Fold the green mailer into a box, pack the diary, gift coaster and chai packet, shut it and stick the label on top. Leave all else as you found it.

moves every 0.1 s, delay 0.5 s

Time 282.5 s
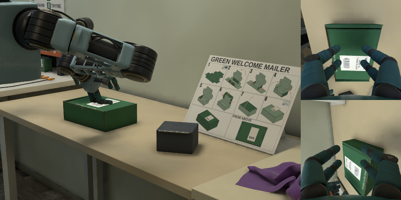C514 R462593664554561558458579455042t519471631i519529631m481529631r481471631e490553583 L432591715501600500569499573042t519530631i519471631m481471631r481530631e356540727

hold
hold
hold
hold
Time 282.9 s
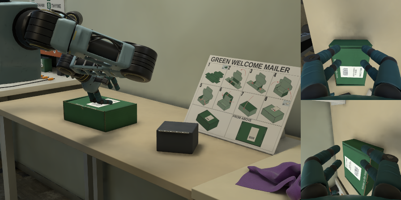C514 R462593664554561558458579455042t519471631i519529631m481529631r481471631e490553583 L421585729501600500569500573042t519529631i519471631m481471631r481530631e344537727

hold
R499499498 L500499498
hold
R499499497
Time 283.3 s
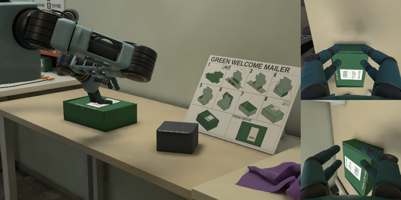C514 R462593664554561558458579455042t519471631i519529631m481529631r481471631e490553583 L418584733501600500569500573042t519529631i519471631m481471631r481530631e341536727

hold
hold
hold
R501482498
R503464496
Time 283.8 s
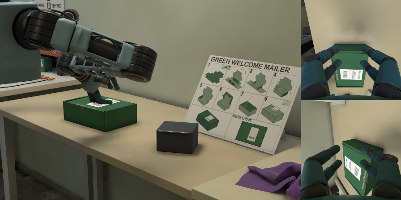C514 R462593663554561558458579455042t519471631i519529631m481529631r481471631e490553583 L418584732500600500569500573042t519529631i519471631m481471631r481530631e341536727

R505449495
R505448494
R504463495
R502480497
hold
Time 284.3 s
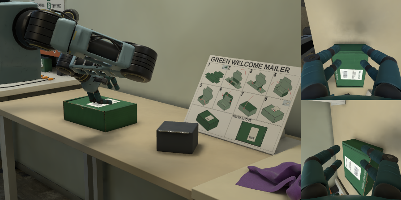C514 R461592663554562558458579455042t519471631i519529631m481529631r481471631e490553582 L418584732500600500569500573042t519529631i519471631m481471631r481530631e341536727

hold
hold
R499500499
hold
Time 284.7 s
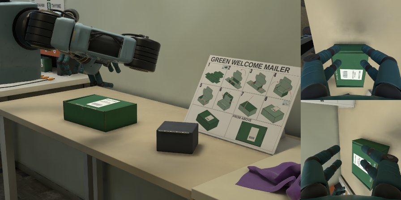C514 R463576662553562558458579455042t519471631i519529631m481529631r481471631e493546582 L418584732500600500569500573042t519529631i519471631m481471631r481530631e341536727

hold
hold
hold
hold
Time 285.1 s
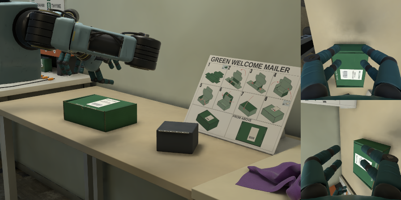C514 R463574661554562558458579455042t519471631i519529631m481529631r481471631e493545582 L418584732500600500569500573042t519529631i519471631m481471631r481530631e341536727

hold
hold
hold
hold
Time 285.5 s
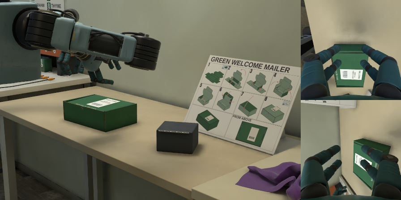C514 R463575662554561558458579455042t519471631i519529631m481529631r481471631e493545582 L418584732500600500569500573042t519529631i519471631m481471631r481530631e341536727

hold
hold
hold
hold
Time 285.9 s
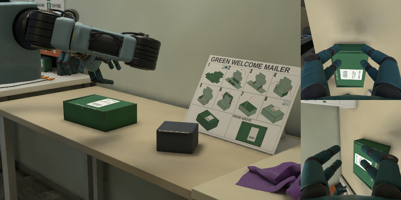C514 R463575662554561558458579455042t519471631i519529631m481529631r481471631e493545582 L418584732500600500569500573042t519529631i519471631m481471631r481530631e341536727

done
